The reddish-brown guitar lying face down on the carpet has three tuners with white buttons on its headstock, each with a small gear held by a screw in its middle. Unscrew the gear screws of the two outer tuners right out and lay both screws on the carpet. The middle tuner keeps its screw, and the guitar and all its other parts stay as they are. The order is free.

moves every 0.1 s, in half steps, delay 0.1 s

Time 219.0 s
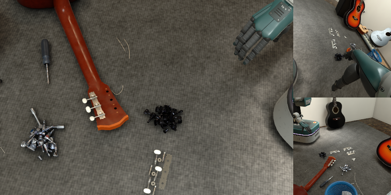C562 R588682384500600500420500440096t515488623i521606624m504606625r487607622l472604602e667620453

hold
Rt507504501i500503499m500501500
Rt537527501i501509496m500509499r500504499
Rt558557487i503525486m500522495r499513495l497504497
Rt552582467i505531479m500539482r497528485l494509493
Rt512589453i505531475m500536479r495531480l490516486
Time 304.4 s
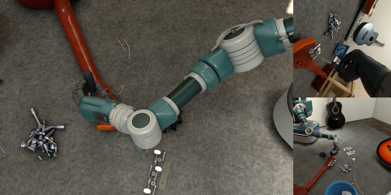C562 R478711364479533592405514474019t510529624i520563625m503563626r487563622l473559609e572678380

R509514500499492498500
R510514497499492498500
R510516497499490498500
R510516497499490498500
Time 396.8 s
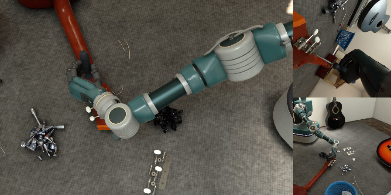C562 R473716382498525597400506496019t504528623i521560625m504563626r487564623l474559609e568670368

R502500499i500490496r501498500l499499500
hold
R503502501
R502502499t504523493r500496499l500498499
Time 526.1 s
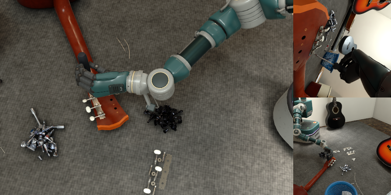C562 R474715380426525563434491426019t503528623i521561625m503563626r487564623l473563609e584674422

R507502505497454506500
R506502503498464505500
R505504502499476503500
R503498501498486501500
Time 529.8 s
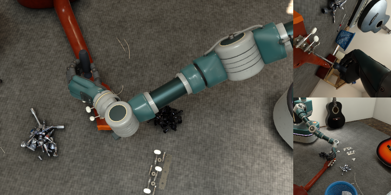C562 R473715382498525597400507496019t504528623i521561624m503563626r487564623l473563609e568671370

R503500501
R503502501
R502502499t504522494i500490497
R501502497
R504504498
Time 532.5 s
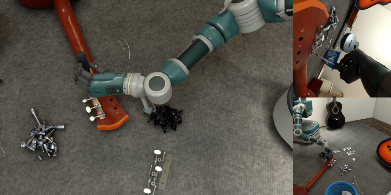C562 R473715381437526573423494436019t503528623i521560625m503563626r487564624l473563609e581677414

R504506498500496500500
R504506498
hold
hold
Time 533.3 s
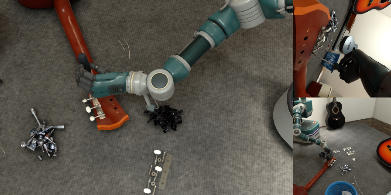C562 R473715381435526571425494434019t504528623i522560625m504563626r487564623l473563609e581676415

R503478485502518499500
R504480478504524498500
R507484471505532497500
R510486468507536496500
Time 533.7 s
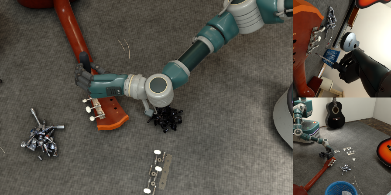C562 R474712378446526580417496445019t505528623i522561625m504563626r487563623l473563609e579679406

R512488462507538496500
R512488462507538496500
R510490463507538496500
R510490468507538496500
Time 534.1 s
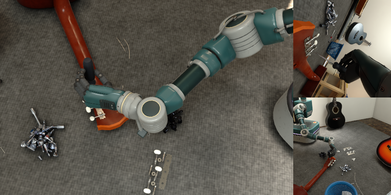C562 R477710371471523593405501470019t505528623i522561625m504563626r487563623l473563609e575680385

R509494470505532497500
R509498475505526497500
R507504483504518498500t504522493i499489496m501494498
R505506488502510499500
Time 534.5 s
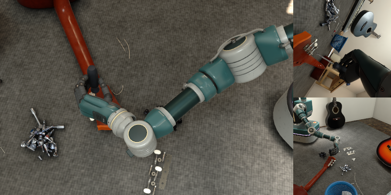C562 R480709366493520598400504492019t505528623i522561625m504563626r487563623l473563609e572675367

R503506494
R501504497
hold
hold
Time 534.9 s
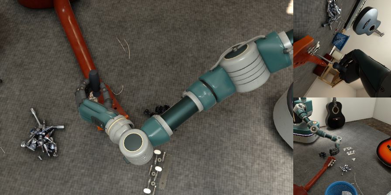C562 R480711365496519598400505495019t505528623i522561625m504563626r487563623l473563609e572674364

hold
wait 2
R504500498
R506502494
Rt503522493
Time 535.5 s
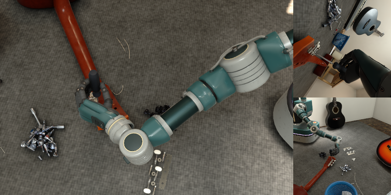C562 R481711364495520598400505494019t505528623i522561625m504563626r487563623l473563609e572674364

R502500499
hold
R502498499
hold
hold
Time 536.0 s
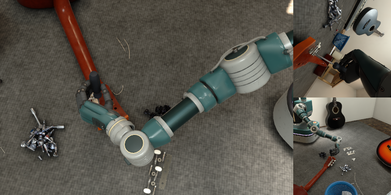C562 R481712364495520598400505494019t504528623i522561625m504563626r487563623l473563609e572675363

hold
R500498500
R497498499
R497500499
R500502500
R502502499
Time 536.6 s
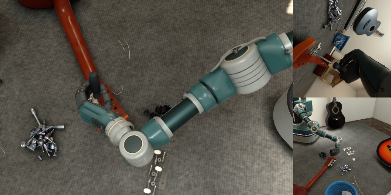C562 R480712364495520598400505494019t504528623i522561625m504563626r487563623l473563609e572674362

R502502499
R502502499501500502500
R502504499
hold
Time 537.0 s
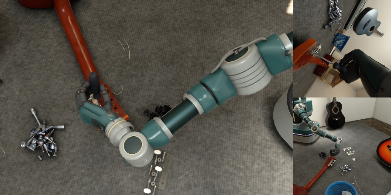C562 R480713364495519598400504494019t504528623i521561625m504563626r487563623l473563609e572674361

hold
hold
R503504501498498501500
R504504500498492501500
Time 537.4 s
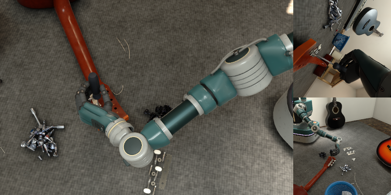C562 R480713364495519598400503494019t503528623i521560625m504563626r487564623l473563609e572674361

R505504502498486501500
R507504501497478504500
R508504503497468506500e519536592
R510504502497458506500
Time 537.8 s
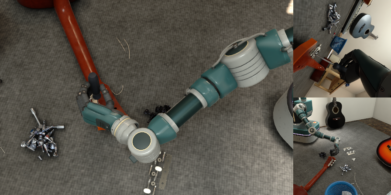C562 R480713364479520596402500479018t503528623i521560625m504563626r487564623l473563609e575680375

R513504502497448506500
R514504504496442509500t506522494i499490497r501493497
R514504506494438510500
R513504507496436509500
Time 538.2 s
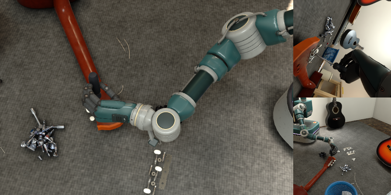C562 R481712364443520579418492443019t503528623i521560625m504563626r487564623l473563609e580683401

R513504507496436509500e518460615
R511504508494438510500r501495498e513450602
R509504509494436510500
R508504511497436511500
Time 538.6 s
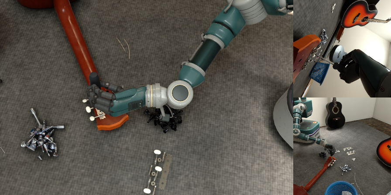C562 R482712364413517546452485414019t503528623i521560625m504563626r487564623l473563609e583674422

R508504511497440511500
R507504510496442509500
R505504509496444509500e486456521
R504504512497444508500e473456505
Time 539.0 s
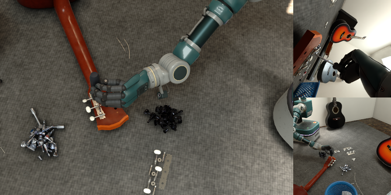C562 R483712364401510506492480402019t503528623i521560625m504563626r488564623l473563609e584665431

R502502512497442508500e470468491
R502502512496440509500e470488473
R501502511496440509500
R502502508497446508500
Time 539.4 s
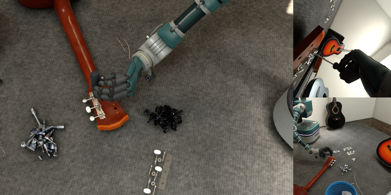C562 R483713365406503466532478408019t504528623i521560625m504563626r488564623l473563609e578661426

R501502506498456505500
R501502502499468503500
R503502501501480502500
hold
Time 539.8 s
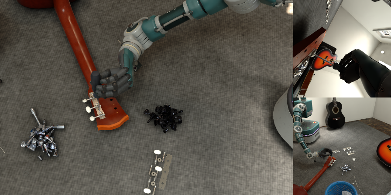C562 R483713365417500445554478419019t503528623i521560625m504563626r488564623l473563609e573666414

hold
R502500499
hold
R502496499t507522493m500494498r500496499
R503490501
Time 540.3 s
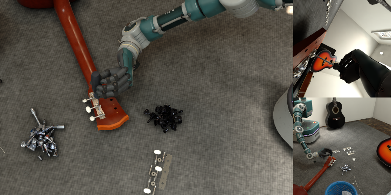C562 R483713365417500444555479419019t503528623i521560625m504563626r488564623l473563609e573666414

R501488502503506501500
R500488500502522499500
R501490497502538495500
R503492492503552492500
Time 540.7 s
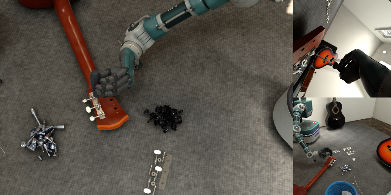C562 R483711366410502457542479412019t504528623i521561625m504563626r487564623l473563609e576661424

R503494489506562490500
R505498488505562488500e529500534
R503498489505558488500
R501498488504554491500
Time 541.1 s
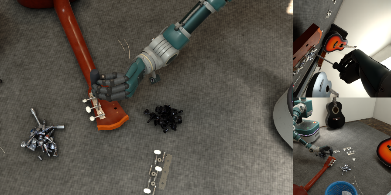C562 R482711365400510498500480402019t504528623i521561625m504563626r487564623l473563609e582661432

R501498488504554491500
R500498491506556490500
R498500492506556490500e496546454
R493498490506564490500
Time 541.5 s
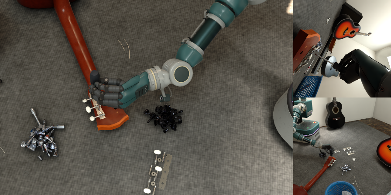C562 R482711364408516536462485409019t504528623i521561625m504563626r487564623l473563609e585671427

R490498489507576487500
R490498489508584485500
R490498489508586485500
R491498491507580487500
